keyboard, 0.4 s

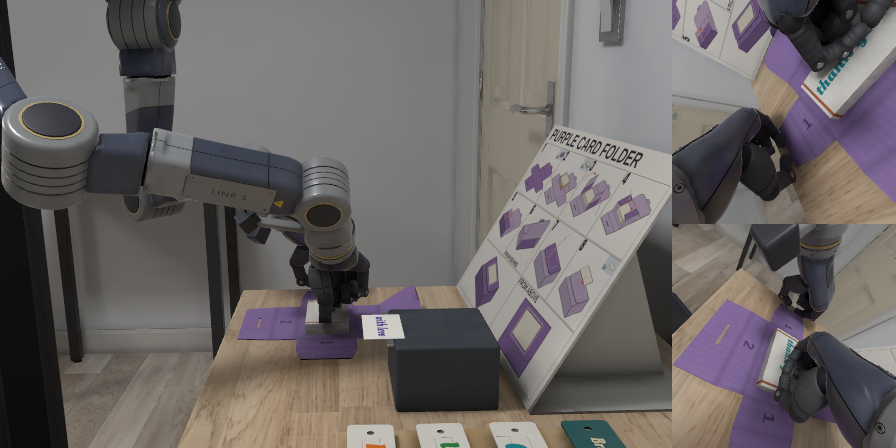R -17 354 930, 0 100 1, 14 -1 99, 0, tips 18 40 103, 20 54 103, 7 44 72, -10 41 65, -21 39 59. L -29 359 1099, -4 92 38, -99 -7 7, 4, tips 18 -34 106, 18 -61 108, 6 -43 74, -10 -40 66, -21 -39 60. Base. Camera 363, 0 22 98, 100 2 0

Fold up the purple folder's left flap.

L> d1 r20 s15
